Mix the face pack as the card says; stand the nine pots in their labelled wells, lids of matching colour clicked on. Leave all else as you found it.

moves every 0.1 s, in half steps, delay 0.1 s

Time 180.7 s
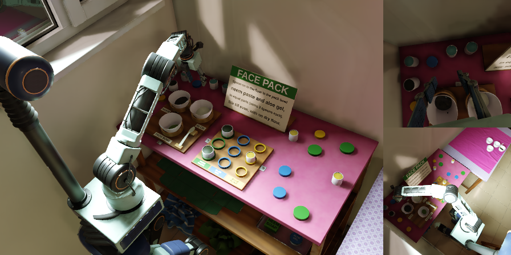C546 R470763582511596524588502453062e452669481

R454498599511488493500e475552554
R456498596511488493500e471556554
R458502594511486494500
R459514590511488494500
R466528577509490495500
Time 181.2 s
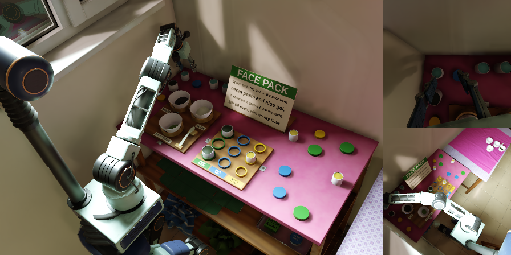C546 R459763606512594533593501463062e444685498

R478536549
R494534519504498498500
R502520504
hold
hold
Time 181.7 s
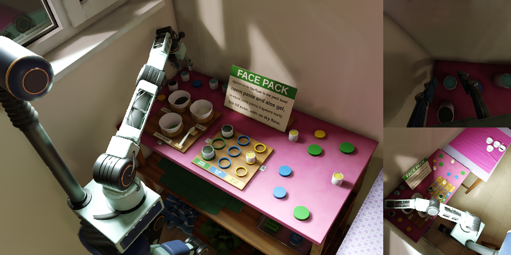C546 R453770619513592538595500468062e438696505

hold
hold
hold
R499488494
R498480488
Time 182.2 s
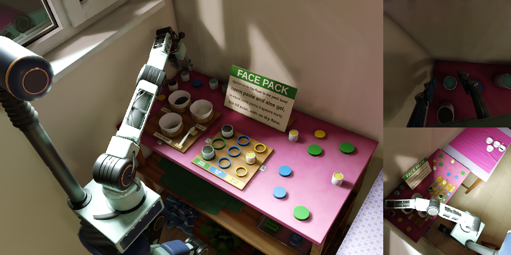C546 R453771619513591538595500468062e438696505

R500494482
R498516482
R498518488
hold
hold
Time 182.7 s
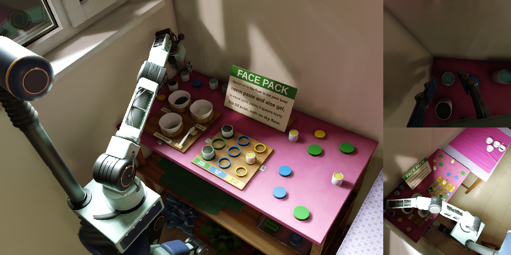C546 R452770616513591539595500468062e440690502

hold
R500510500
R500520500
R500530502
R500534502
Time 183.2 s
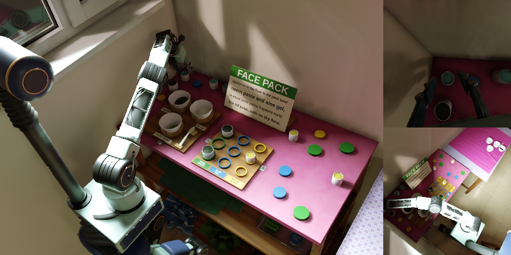C546 R453773616513591538595500468062e440691502

R500530500
R500524500
R500514500
hold
hold
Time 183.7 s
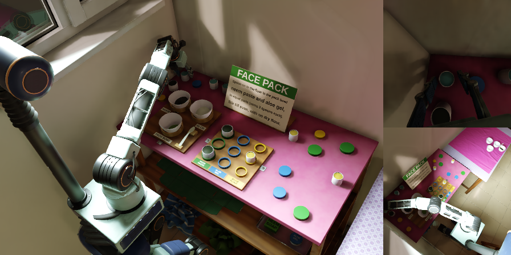C546 R453779616513591538595500468062e441694503

R500498498500498500476
hold
hold
hold
hold
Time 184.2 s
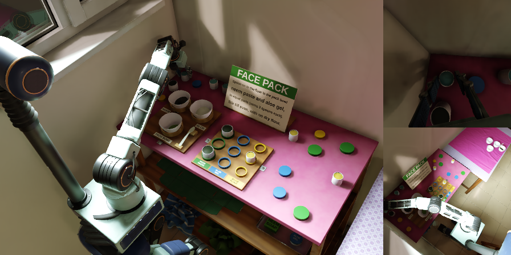C546 R452779616513591539595500469042e441694503

hold
R500498500500500500495
R500484500
R502464498
R506436485500502500500
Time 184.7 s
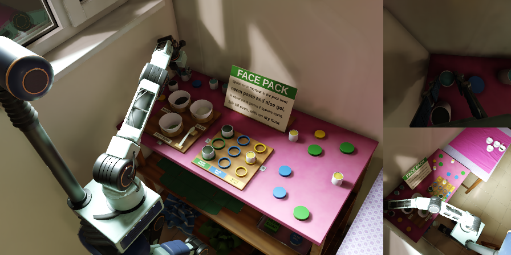C546 R452778616513591539595500469040e441693503

R514418466
R525424440500502500500
R534450419498504502500e537418429
R538476406498504502500e538426422
R539492400498504500500e530432423
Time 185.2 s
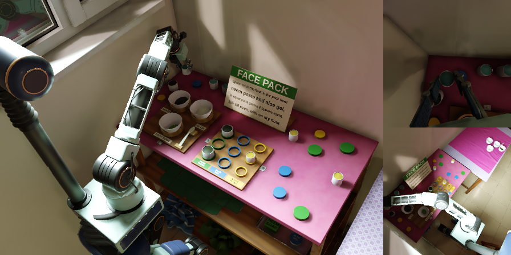C546 R458761604514591539594500467040e446675491

R541500398
R541502398498504500500
R541502398
R541500400498504500500
R541500400
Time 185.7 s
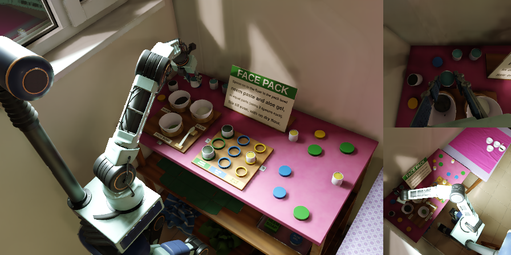C546 R469760576515591539593500464040e451658470

R541502398498504500500
R541502398498504502500
R539502400498504500500
R541500400498504500500e499476432
R539500400498504500500e499480432
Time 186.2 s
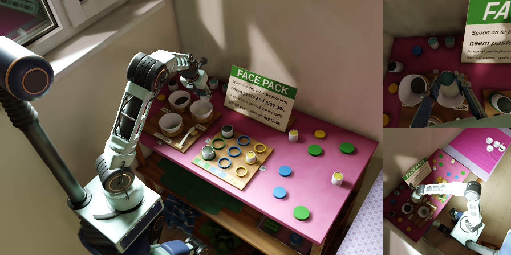C546 R480760549516591538592500461040e450648450

R541502398498504500500
R539502400498504500500
R541500398498504500500
R541500398498504502500
R541502398498504502500
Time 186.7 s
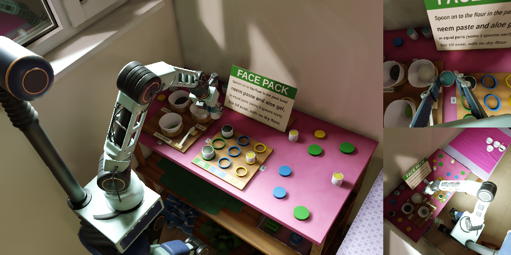C546 R492760521518591537590500457040e448642432

R541502398498504500500
R541502398498504500500e493500432
R539506400500504500500
R537526411500504500500
R529546430
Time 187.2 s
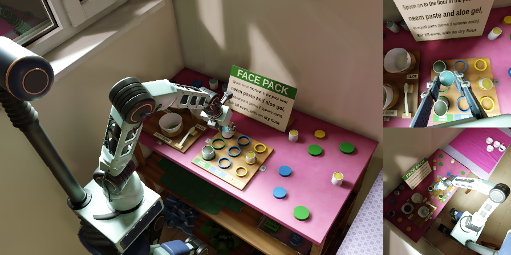C546 R503760494519591536589500454040e446642414

R517550457498502500500
R506540483
R502522498
hold
hold
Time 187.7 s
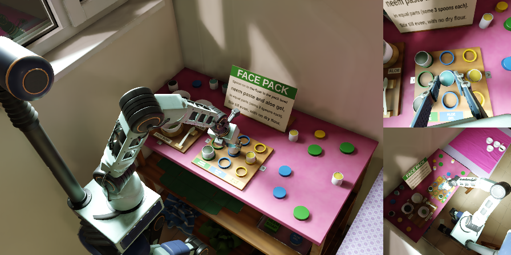C546 R507771484519591536588500453040e452645410

hold
R501504504
R503510508
R503516508
R501520504
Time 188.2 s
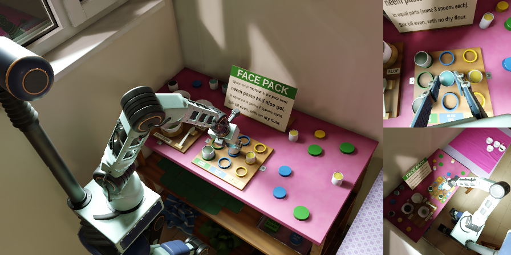C546 R507772484519591536588500453040e453646411

R500522502
R503524506500500500510
R502512504
hold
R500500500
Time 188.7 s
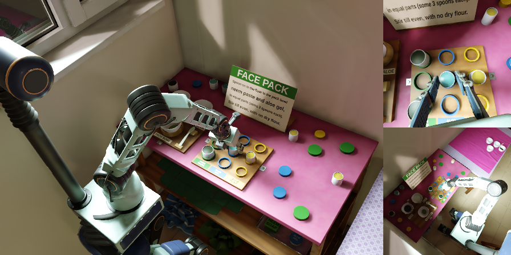C546 R508777485519592535588500453051e456647414

R500496500
R500484500
R498466502
R488444518500498500500
R477432537498496500517
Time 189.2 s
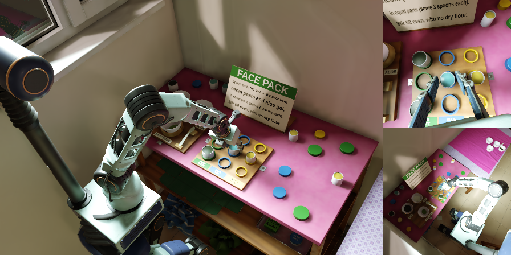C546 R507773485519592535588500453051e454646413

R462448563496494501500
R451476585496494502500
R446494596496492502500
R446498594496492502500
R444500594496492502500e511506555
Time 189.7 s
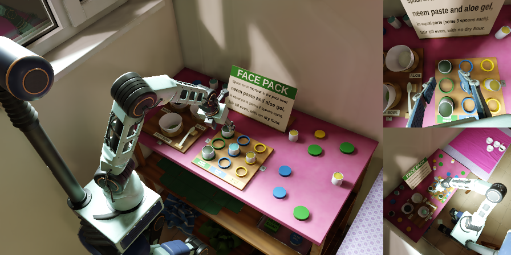C546 R497762503516593533590499457068e447642422

R444500594496492501500e513510555
R445500592496492501500e511512557
R446498594498492502500e510514561
R444498594498492502500e510516563
R443500592496492501500e512522565
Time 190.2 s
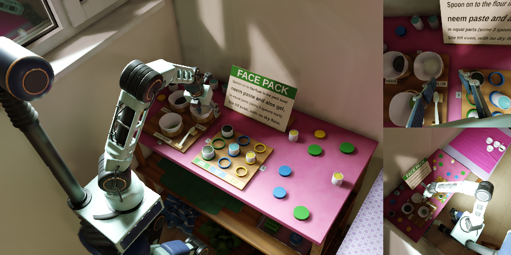C546 R481762528512594530593499464068e450644439

R444500594496492501500e511526567
R446500594496492502500
R445498592496490502500
R444498594498490500500
R444500594498492500500
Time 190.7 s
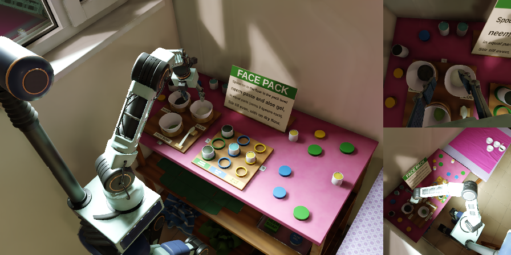C546 R466762553508596526596499472068e452652458

R443500592496492502500
R445500592496492502500
R444500594498492500500
R442498594498492500500
R445500592498492500500e474566578
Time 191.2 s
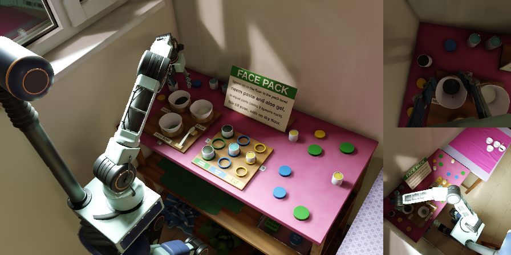C546 R450762579505597523598499480068e449665479

R451514587498492502500
R457530574498494502500
R474534546
R490532519
R501518504
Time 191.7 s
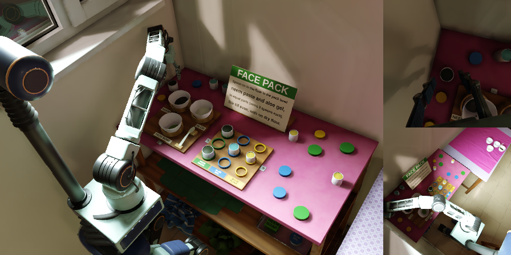C546 R438768599503598519599500485068e441683498

R500506502
R500500500
hold
hold
R500508500
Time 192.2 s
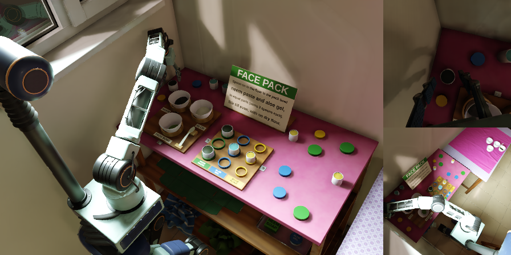C546 R438770599503598521599500485068e441684498

R500520500
R500530500
R500534502
R500532502
R500524500
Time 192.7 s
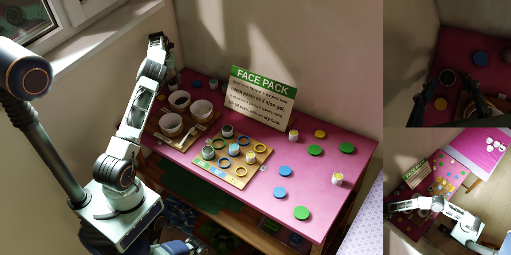C546 R438776599503598521599500485068e442686499

R500512500
hold
hold
R500500500500500500476
hold
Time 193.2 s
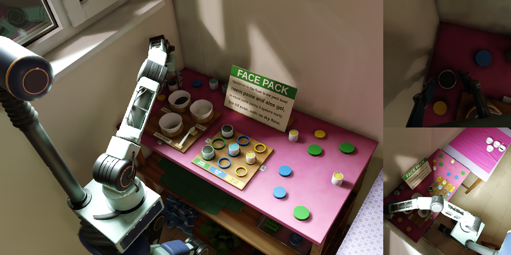C546 R438779599503598521599500485068e442687500

hold
hold
hold
hold
R502498500500500500496
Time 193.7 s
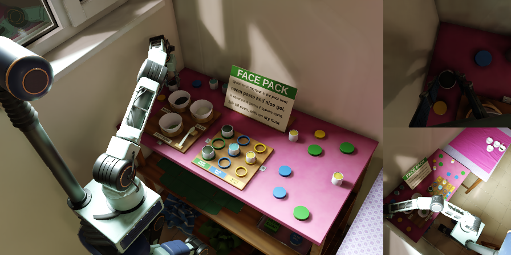C546 R438779599503598521599500485046e442687500

R502484498
R501464496
R506438485
R514420472500504500500
R528426448498508500500e522438449
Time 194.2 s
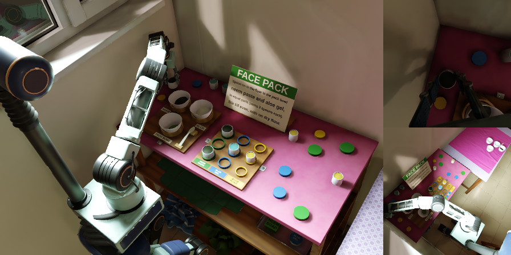C546 R438772598503598521599500485046e442683498

R539448426498510500500e532434435
R547472413498512500500e531432425
R548490407498514500500e525438426
R548500405498514500500e520444425
R548500405498514500500
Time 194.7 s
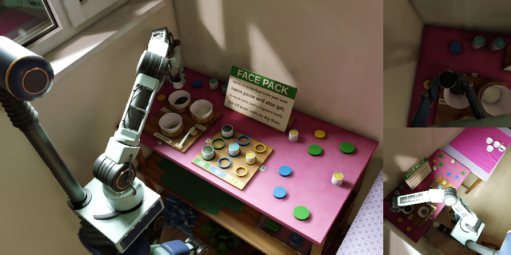C546 R449760578505598521597500475046e449664480

R550500403498514500500
R550500405498514500500
R550502405498514500500
R550500407498514500500
R550500405498514500500
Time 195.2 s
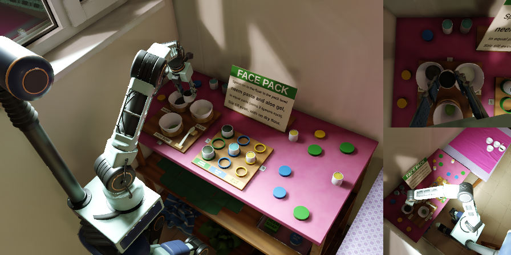C546 R462760553508598520593500463046e450651460

R548500405498514500500e492474437
R550500403498514500500
R548500405498514500500
R548500407498514500500
R548500407498514500500
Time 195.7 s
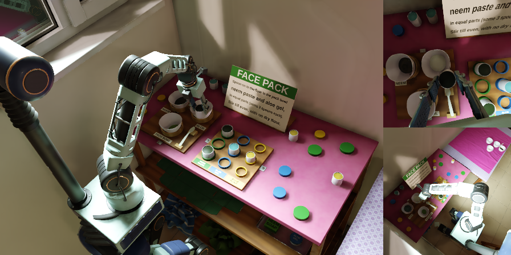C546 R476760527510598518587500451046e446644443

R550500405500514500500
R546506407500514500500
R542526420498512500500e504498471
R534546435498510500500
R519550463
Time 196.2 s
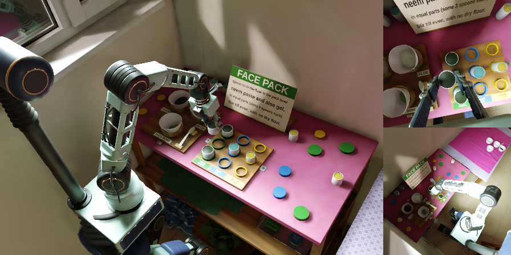C546 R489762502512598517580500440046e442640432

R506540485
R500520498
R500506502
hold
hold
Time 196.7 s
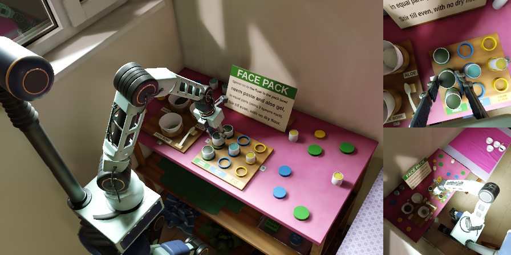C546 R492771497513598516579500438046e447642432

R500506500
R500512500
R500518500
R498518500
R498518500
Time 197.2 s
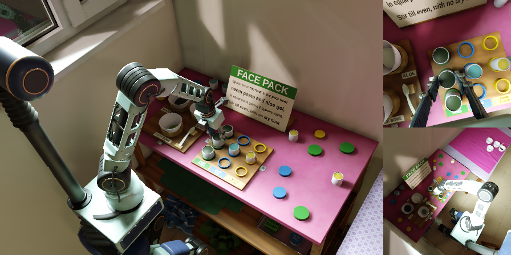C546 R492773497513598516579500438046e448643433

R500518500500500500511
R500510500
hold
hold
R500498500
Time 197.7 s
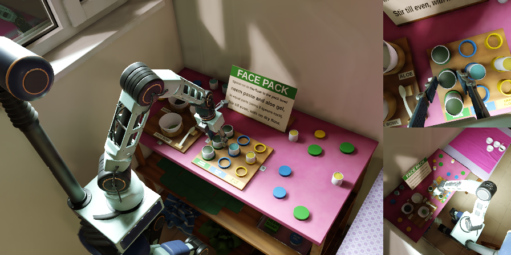C546 R492776497513598516579500438057e450644434

R500484500
R499466504
R499444522
R500432544500500500504
R500450577502500498500
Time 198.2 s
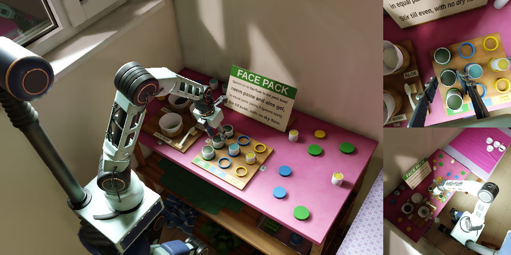C546 R492769499513598516579500438057e446642433

R499478599
R500496609502500498500
R500498611504500498500
R498500611506500497500e536534558
R498500611
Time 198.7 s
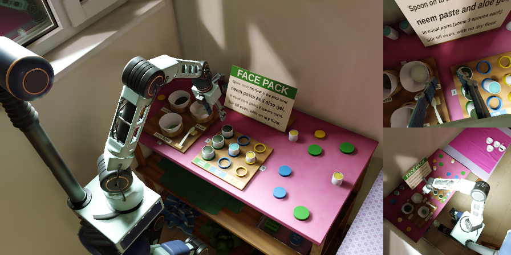C546 R491762524514597518579500438061e451646444

R500500609504500498500
R498498609506500497500
R500498607506500497500
R500498609
R500500611503500496500
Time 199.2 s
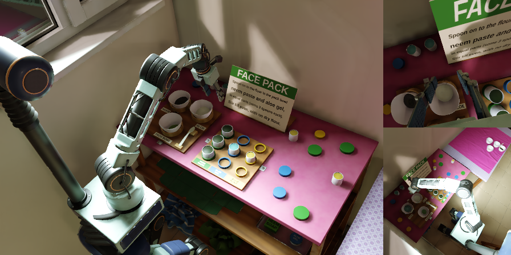C546 R491762554516597520578500438061e457658463

R498500611505500495500
R498498609
R500500607506500497500
R499514603
R501526589503500496500
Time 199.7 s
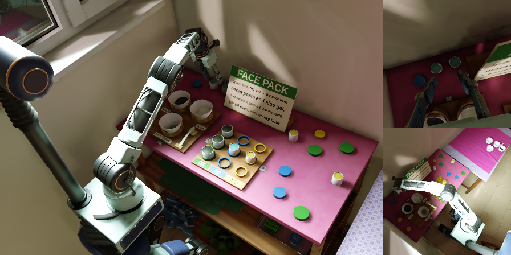C546 R490763584517596522578500438061e456676485

R501536556
R501534522504500498500
R504518503
R504506499
hold
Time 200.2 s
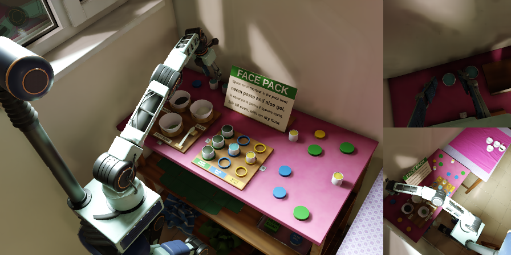C546 R490771596519595523578500438061e453691496

hold
R497506494
R495514491
R497524490
R497530494e511504494
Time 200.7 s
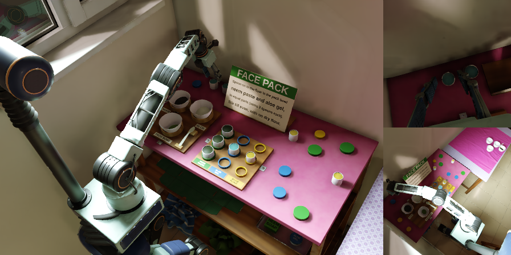C546 R490772595519595524578500438061e453689495

R498534498
R500530500
R500518500
hold
R500500500
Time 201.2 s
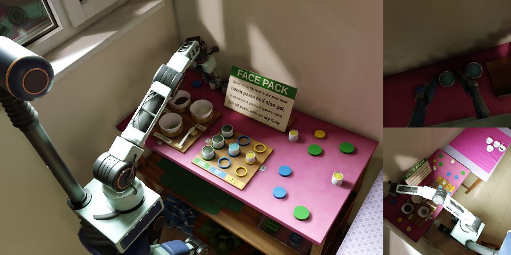C546 R489779595519595524578500438061e455691495

R500500500500500500476
hold
hold
hold
hold
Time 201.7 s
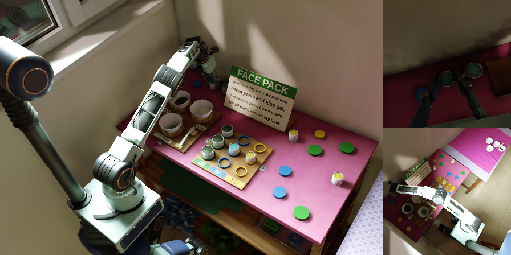C546 R489779595519595524578500438041e455691495

hold
R500496500500500500495
R500484500
R499466496
R500440486
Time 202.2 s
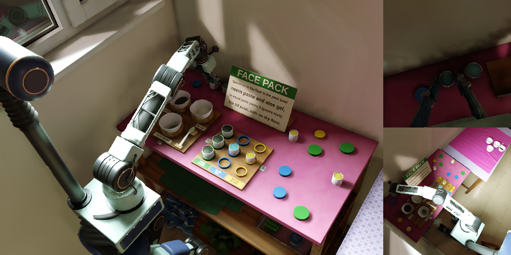C546 R489778595519595524578500438040e455691495

R502422469
R502426441
R504446419
R505472402
R507490396
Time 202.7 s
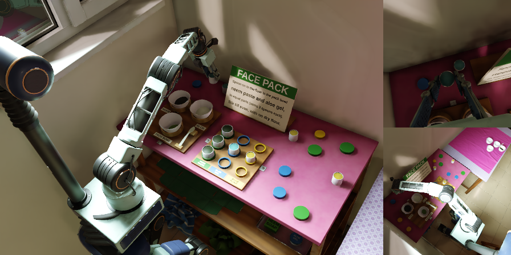C546 R490761583520595525578500438040e456673483

R504500395e506440421
R504500395
R506500394
R504500395
R504502395
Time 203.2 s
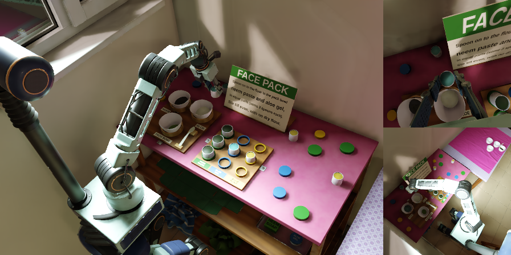C546 R492760555520595525578500438040e455655461

R506502394
R506502394
R504500395
R505500397
R505500397e472476439
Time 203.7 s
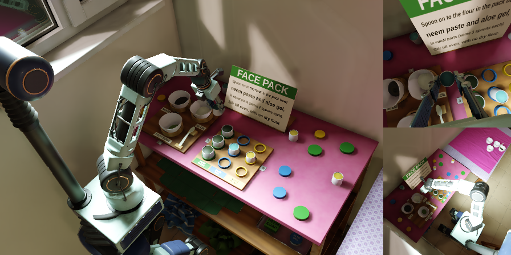C546 R493760526520595525578500438040e448644442

R504502395
R506502394498500502500
R504502395
R505502397
R505500397
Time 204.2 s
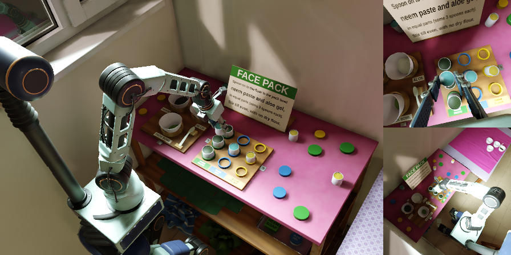C546 R495760497519595525578501438040e438638427

R505506397
R504528409
R505548429
R503548459
R502536484
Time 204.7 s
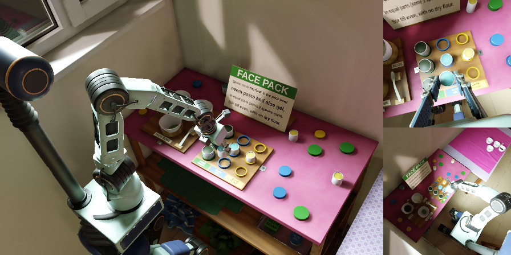C546 R496766473519595525578501438040e432636419

R500520498
R500506500498500500500
hold
hold
hold
